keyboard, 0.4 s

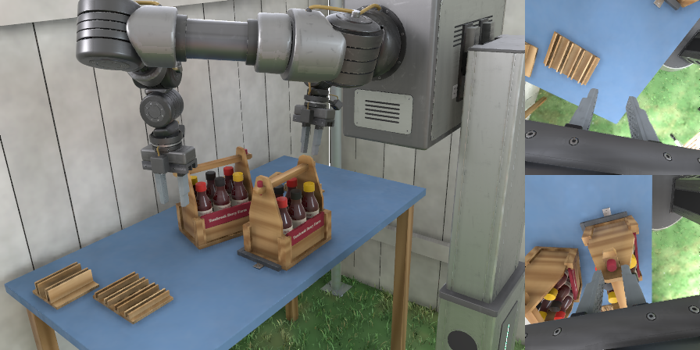R 108 480 1374, -17 97 -19, 76 0 -65, 26. L -221 460 1034, 0 100 0, 92 -1 -39, 42. Base. Camera 741, -2 37 93, 100 5 0

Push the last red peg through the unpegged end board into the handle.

R> d30 r46 w34 z24
